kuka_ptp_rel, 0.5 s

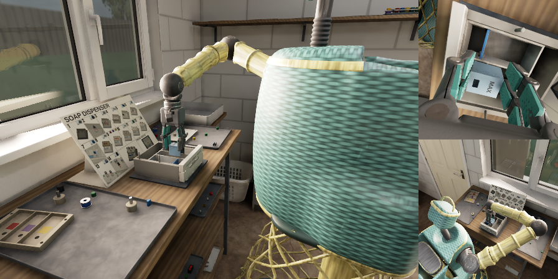R joints 110 27 75 125 -78 -72 -8, 522 56 1027, -1 5 -100, 98 21 0, 51. Torso joints 672. Base. Camera -57 735 1397, 48 -79 -37, -85 -52 -1

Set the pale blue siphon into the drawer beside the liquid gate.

PTP_REL {A1 -1.60, A2 2.49, A3 0.23, A4 0.78, A5 -0.72, A6 2.64, A7 -1.43}
GRIP(41.2)
